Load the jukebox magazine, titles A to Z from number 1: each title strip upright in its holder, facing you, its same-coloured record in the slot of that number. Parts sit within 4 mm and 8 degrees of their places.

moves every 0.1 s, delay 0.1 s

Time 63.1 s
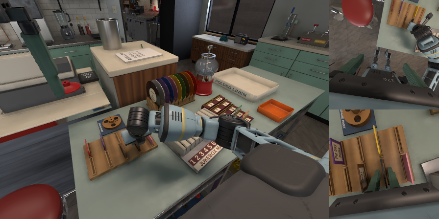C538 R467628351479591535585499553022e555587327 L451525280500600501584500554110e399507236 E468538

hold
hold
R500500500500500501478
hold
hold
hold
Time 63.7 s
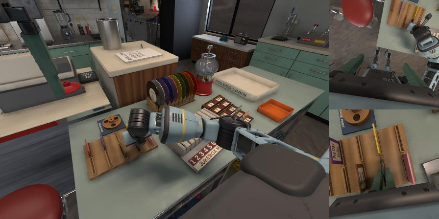C538 R467629351478591535585500553009e555588326 L451525280500600501584500554110e399507236 E468538

hold
hold
R500492500
R500483500
R502472501500501500500
R507465503500503499500
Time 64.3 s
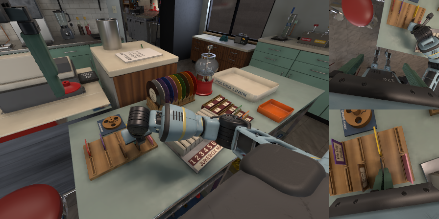C538 R467625351478591535585500553003e555586327 L451525280500600501584500554110e399507236 E468538

R520466511500507500500e511483508
R534475517500512500500e523486506
R545486522501516500500e531491502
R549495523501518500500e535495499
R551499524501518500500
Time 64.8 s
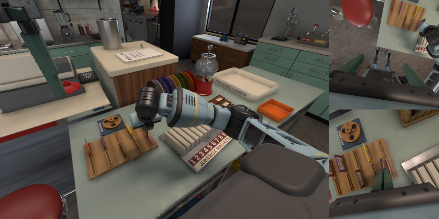C538 R477611356483591538591500541003e564579330 L451525280500600501584500554110e399507236 E468538

R550499523501518500500
R551497524501518500500
R551499524501518500500
R551499524501518500500
R551499524501518499500e528489493
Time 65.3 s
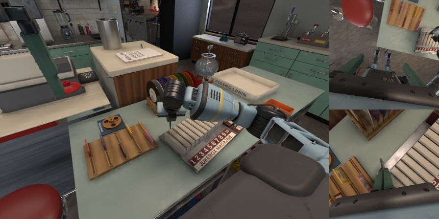C538 R508610370498590543600500505003e582577327 L451525280500600501584500554110e399507236 E468538

R550498523502518499500e525488493
R550498523502518499500e523490493
R551499523501518499500e521491493
R551498523501518500500
R550497523501518500500
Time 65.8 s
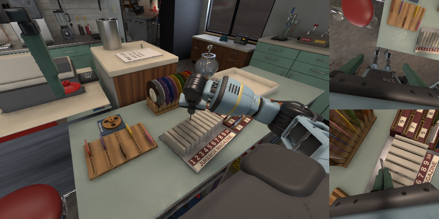C538 R536609383514589543596500471003e596572323 L451525280500600501584500554110e399507236 E468538

R551499522501518499500
R551499522501518499500
R550498522501518499500
R550499522502518499500
R548503521502517499500
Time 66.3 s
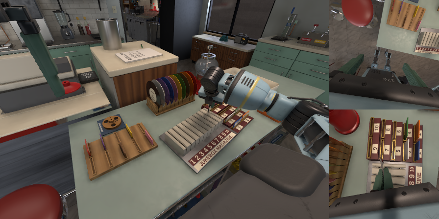C538 R563608395528588538580500440003e602568320 L451525280500600501584500554110e399507236 E468538

R540514517501514499500e500499500
R529523513500511499500e497502501
R516524507500506499500
R505519502
R501509500501500500500
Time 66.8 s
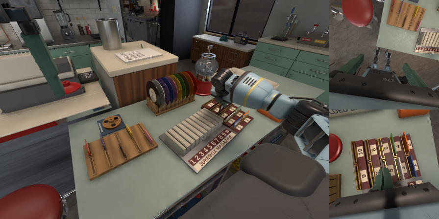C538 R582616403537588531564500423003e602569320 L451525280500600501584500554110e399507236 E468538

hold
R500500500
hold
hold
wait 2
R500504500
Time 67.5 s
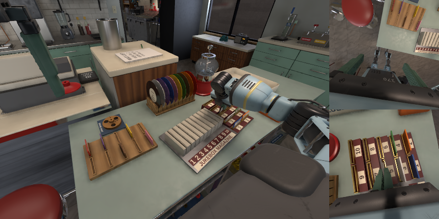C538 R582619403537587531564500423003e602569320 L451525280500600501584500554110e399507236 E468538

R500508501
R500509501
R500507500
R499505499
R498504498
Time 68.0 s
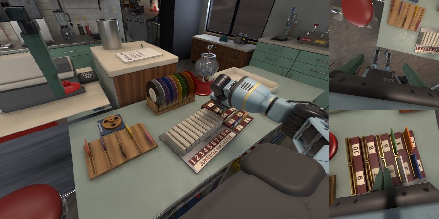C538 R582622403537587531564500423003e602571320 L451525280500600501584500554110e399507236 E468538

R499503499498500503500
R500504500496500505500
R500504501496500505500
R500503501497500503500
hold
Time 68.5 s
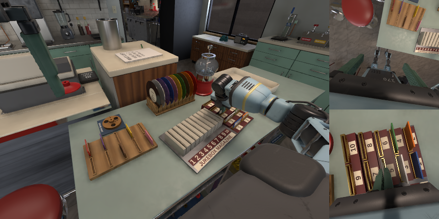C538 R582624403532591527564500423003e601571320 L451525280500600501584500554110e399507236 E468538

hold
hold
R500500500500500500519
hold
hold
hold
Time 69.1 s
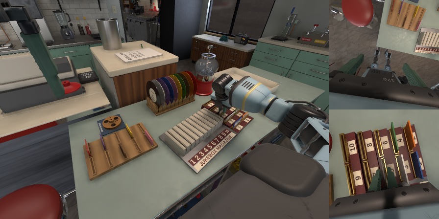C538 R582624403532591526564500423017e600571321 L451525280500600501584500554110e399507236 E468538

hold
hold
hold
hold
hold
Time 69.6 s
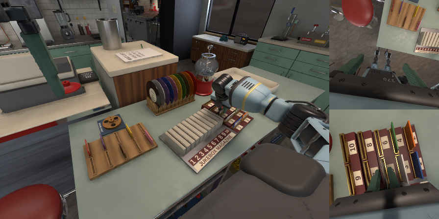C538 R582624403532591526564500423022e600571321 L451525280500600501584500554110e399507236 E468538

R501494500500500500506
R501486500
R503476497
R507472491
R516484482
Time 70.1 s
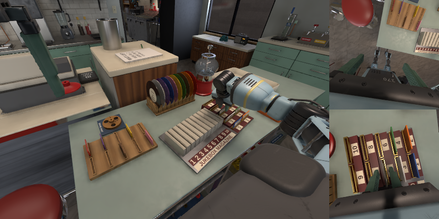C538 R583619403532591526564500423028e602569320 L451525280500600501584500554110e399507236 E468538

R521501476
R517510481
R508512491
R501509498
hold
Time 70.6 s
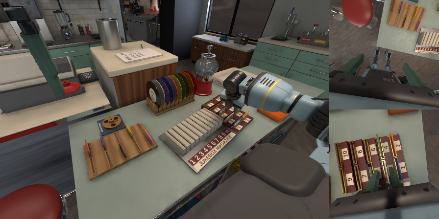C538 R590618394532591527564500423028e612564314 L451525280500600501584500554110e399507236 E468538

hold
hold
hold
hold
R500504500
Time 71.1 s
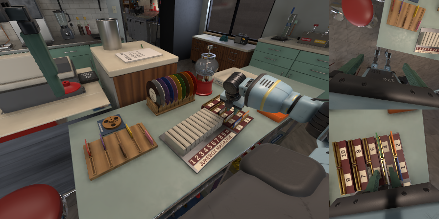C538 R590618394532591526564500423028e612565314 L451525280500600501584500554110e399507236 E468538

R500509500
R500514500
R500515500
R500514500
R500511500
